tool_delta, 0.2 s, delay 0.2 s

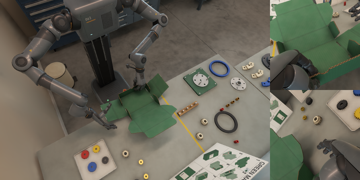R -120 908 306, 86 25 45, 17 68 -71, 96, tips 17 -30 113, 31 123 113, 6 123 114, -20 124 110. L 16 982 554, -37 93 -5, -50 -15 85, 0, tips 17 -46 121, 25 -59 124, 6 -62 123, -14 -62 121. Base. Camera 1892, 1 88 47, 100 -2 0

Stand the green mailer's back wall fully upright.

R501502501500500500500t500500500i500500500m500500500r500500500 L499498502499500499500t507473485i498520491m500508496r500506498 B569500501
